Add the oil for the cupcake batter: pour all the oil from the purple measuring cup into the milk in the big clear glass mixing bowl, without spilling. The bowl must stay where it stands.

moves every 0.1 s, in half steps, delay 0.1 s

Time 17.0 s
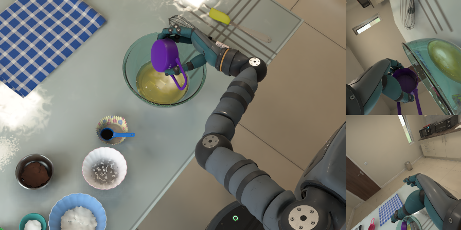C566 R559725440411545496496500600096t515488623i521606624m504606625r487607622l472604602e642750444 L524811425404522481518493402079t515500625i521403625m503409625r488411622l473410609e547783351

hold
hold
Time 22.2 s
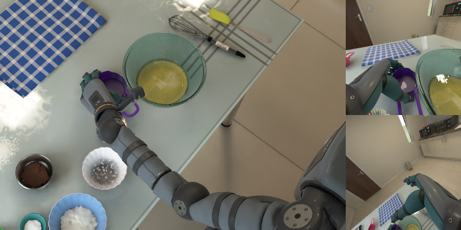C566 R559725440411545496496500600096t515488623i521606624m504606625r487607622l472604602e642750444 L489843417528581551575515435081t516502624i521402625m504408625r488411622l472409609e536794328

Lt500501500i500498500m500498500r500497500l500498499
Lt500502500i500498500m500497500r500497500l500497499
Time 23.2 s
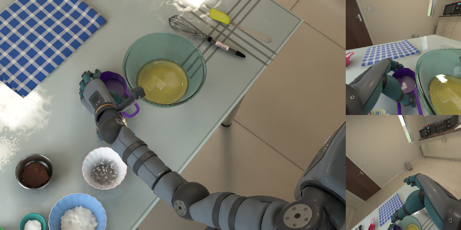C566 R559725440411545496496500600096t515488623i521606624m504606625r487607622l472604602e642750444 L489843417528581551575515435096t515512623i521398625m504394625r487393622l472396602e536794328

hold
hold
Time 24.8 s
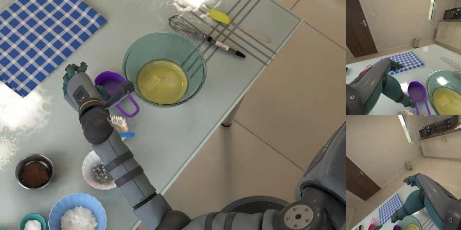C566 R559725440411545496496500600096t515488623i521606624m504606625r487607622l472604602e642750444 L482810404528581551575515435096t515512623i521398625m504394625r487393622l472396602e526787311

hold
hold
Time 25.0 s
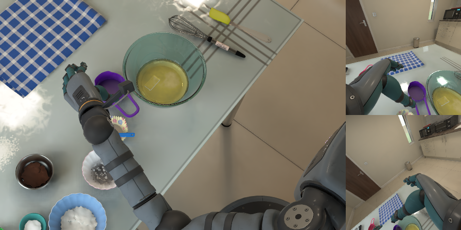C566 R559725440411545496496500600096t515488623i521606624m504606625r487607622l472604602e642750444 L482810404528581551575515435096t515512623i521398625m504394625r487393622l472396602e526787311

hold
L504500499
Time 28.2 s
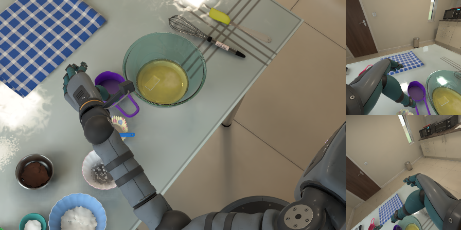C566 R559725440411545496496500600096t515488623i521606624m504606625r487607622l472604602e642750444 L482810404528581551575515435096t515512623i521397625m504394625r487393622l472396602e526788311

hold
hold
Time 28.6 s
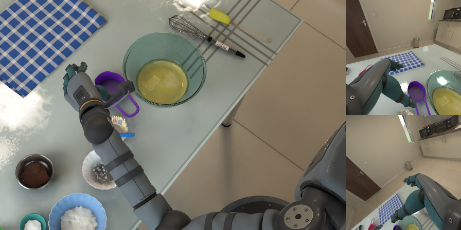C566 R559725440411545496496500600096t515488623i521606624m504606625r487607622l472604602e642750444 L482810404528581551575515435096t515512623i521397625m504394625r487393622l472396602e526788311

hold
hold
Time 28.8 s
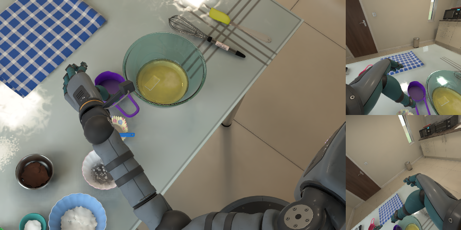C566 R559725440411545496496500600096t515488623i521606624m504606625r487607622l472604602e642750444 L482810404528581551575515435096t515512623i521397625m504394625r487393622l472396602e526788311

hold
hold
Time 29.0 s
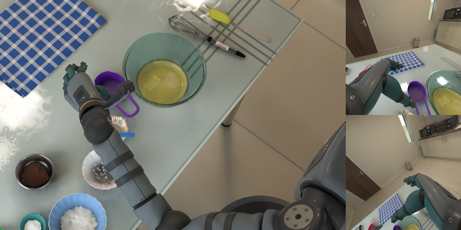C566 R559725440411545496496500600096t515488623i521606624m504606625r487607622l472604602e642750444 L482810404528581551575515435096t515512623i521397625m504394625r487393622l472396602e526788311

hold
hold
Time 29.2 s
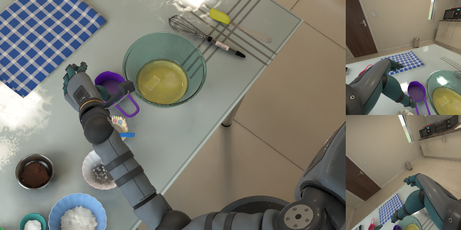C566 R559725440411545496496500600096t515488623i521606624m504606625r487607622l472604602e642750444 L482810404528581551575515435096t515512623i521397625m504394625r487393622l472396602e526788311

hold
hold
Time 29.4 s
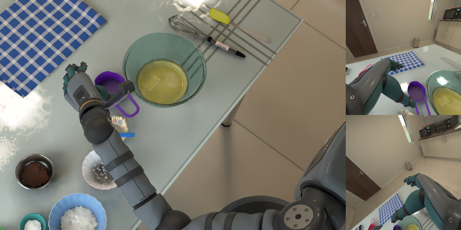C566 R559725440411545496496500600096t515488623i521606624m504606625r487607622l472604602e642750444 L482810404528581551575515435096t515512623i521397625m504394625r487393622l472396602e526788311

hold
hold
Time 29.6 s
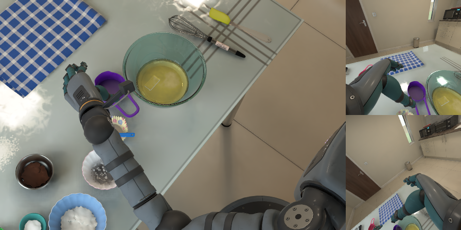C566 R559725440411545496496500600096t515488623i521606624m504606625r487607622l472604602e642750444 L482810404528581551575515435096t515512623i521397625m504394625r487393622l472396602e526788311

hold
hold
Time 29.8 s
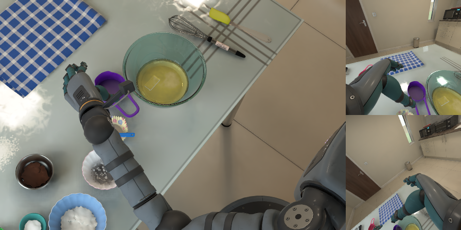C566 R559725440411545496496500600096t515488623i521606624m504606625r487607622l472604602e642750444 L482810404528581551575515435096t515512623i521397625m504394625r487393622l472396602e526788311

hold
hold
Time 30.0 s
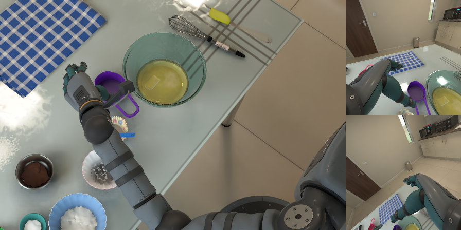C566 R559725440411545496496500600096t515488623i521606624m504606625r487607622l472604602e642750444 L482810404528581551575515435096t515512623i521397625m504394625r487393622l472396602e526788311

hold
hold
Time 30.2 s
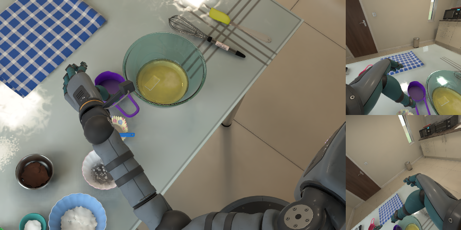C566 R559725440411545496496500600096t515488623i521606624m504606625r487607622l472604602e642750444 L482810404528581551575515435096t515512623i521397625m504394625r487393622l472396602e526788311

hold
hold
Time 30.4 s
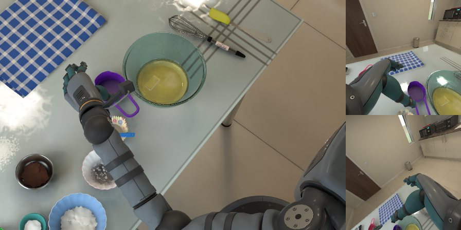C566 R559725440411545496496500600096t515488623i521606624m504606625r487607622l472604602e642750444 L482810404528581551575515435096t515512623i521397625m504394625r487393622l472396602e526788311

hold
hold
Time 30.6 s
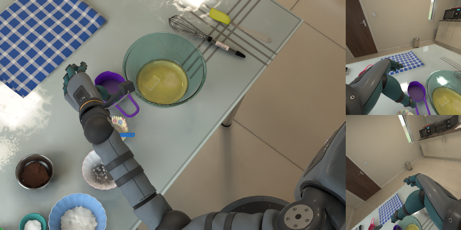C566 R559725440411545496496500600096t515488623i521606624m504606625r487607622l472604602e642750444 L482810404528581551575515435096t515512623i521397625m504394625r487393622l472396602e526788311

hold
hold
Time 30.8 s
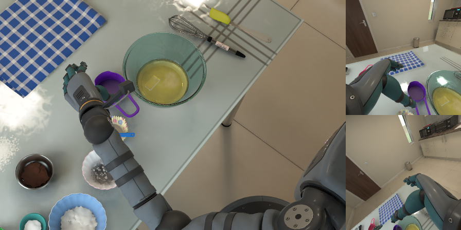C566 R559725440411545496496500600096t515488623i521606624m504606625r487607622l472604602e642750444 L482810404528581551575515435096t515512623i521397625m504394625r487393622l472396602e526788311

hold
hold
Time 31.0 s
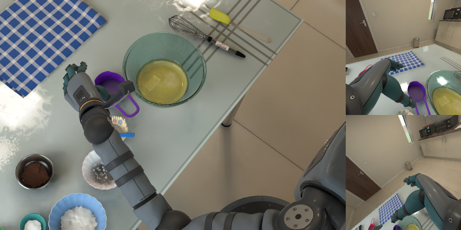C566 R559725440411545496496500600096t515488623i521606624m504606625r487607622l472604602e642750444 L482810404528581551575515435096t515512623i521397625m504394625r487393622l472396602e526788311

hold
hold
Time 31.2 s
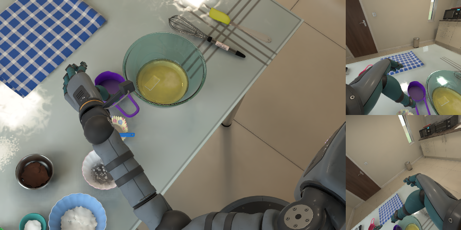C566 R559725440411545496496500600096t515488623i521606624m504606625r487607622l472604602e642750444 L482810404528581551575515435096t515512623i521397625m504394625r487393622l472396602e526788311

hold
hold
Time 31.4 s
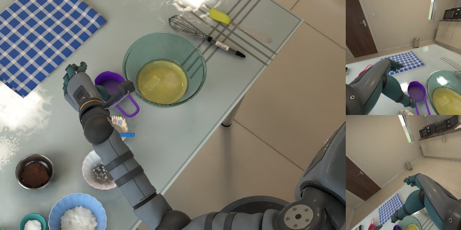C566 R559725440411545496496500600096t515488623i521606624m504606625r487607622l472604602e642750444 L482810404528581551575515435096t515512623i521396625m504394625r487393622l472396602e526788311

hold
hold
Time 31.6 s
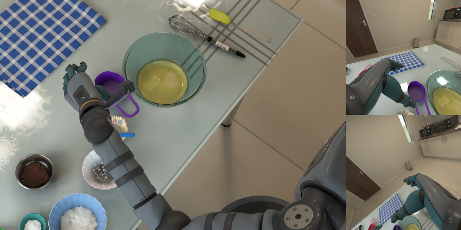C566 R559725440411545496496500600096t515488623i521606624m504606625r487607622l472604602e642750444 L482810404528581551575515435096t515512623i521396625m504394625r487393622l472396602e526788311

hold
hold
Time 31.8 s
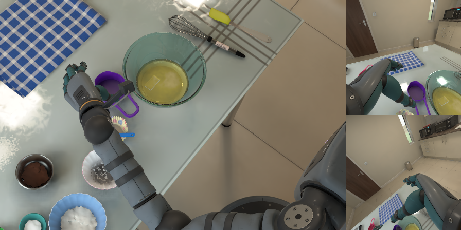C566 R559725440411545496496500600096t515488623i521606624m504606625r487607622l472604602e642750444 L482810404528581551575515435096t515512623i521396625m504394625r487393622l472396602e526788311

done
